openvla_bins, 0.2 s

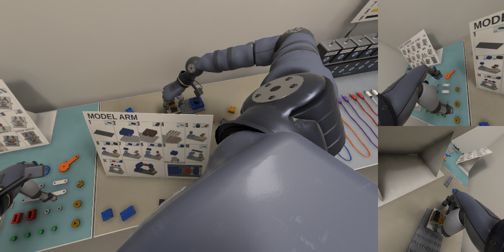R -73 -92 744, 0 47 88, -95 27 -15, 26, tips 15 18 124, 15 75 125, 6 44 74, -10 40 66, -21 39 60. L -395 157 431, 0 48 88, 68 65 -35, 83, tips 15 3 124, 23 -93 125, 6 -97 125, -10 -40 66, -21 -39 60. Base. Head -46 62. Camera 686, 0 -47 -88

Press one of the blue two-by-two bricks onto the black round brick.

128 119 111 128 128 128 70 128 128 128 128 128 128 128 128 128 128 128 128 128 128 128 116 130 156 128 137 144 167 128 121 128 128 135 128 128 135 128 128 128 128 128 128 128 128 128 128 128 128
